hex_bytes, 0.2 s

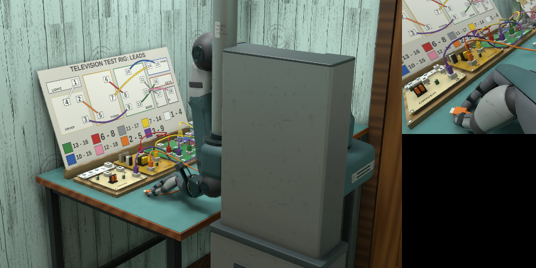R -142 688 1550, -88 46 9, 10 0 99, 2, tips 16 34 125, 16 58 125, 6 44 66. Base. Camera 698, 0 31 95, 100 0 0

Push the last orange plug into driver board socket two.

87F8007BA7F780A7FDFEA8078277EF80C7D47ED8008007F4800800800
